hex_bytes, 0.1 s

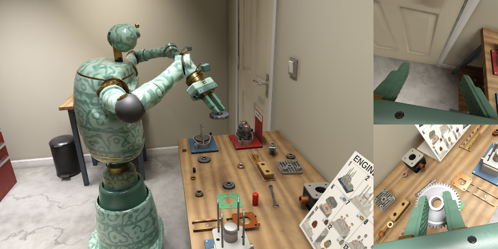R 94 342 992, 55 71 -44, -63 1 -78, 23. L 38 385 1833, 70 72 2, 3 1 -100, 79. Base. Camera 691, -2 37 93, 100 6 0

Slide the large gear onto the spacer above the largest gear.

76B7677C583B8007C3FFF80080080080080080048F800800800
